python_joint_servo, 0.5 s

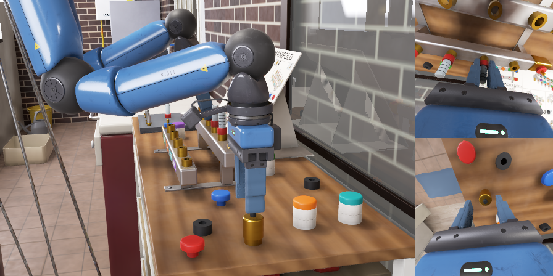R joints 30 10 96 0 -107 -30, 437 -425 980, 0 0 -100, 1 100 0, 52. L joints -29 4 111 -7 -101 26, 460 38 1024, 27 -1 -96, 0 100 0, 20. Torso joints 834. Base. Camera 245 -1114 1261, 17 95 -25, 98 -19 -2
right.servo_j([0.530, 0.178, 1.679, 0.002, -1.860, -0.522])
right.gripper.move(0.052)
left.servo_j([-0.503, 0.071, 1.931, -0.127, -1.758, 0.461])
left.gripper.move(0.020)
torso.move(0.834)
base.move(0.000, 0.000, 0.000)

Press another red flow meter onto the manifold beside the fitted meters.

right.servo_j([0.531, 0.177, 1.684, 0.002, -1.863, -0.523])
left.servo_j([-0.505, 0.073, 1.937, -0.125, -1.780, 0.460])
left.gripper.move(0.000)
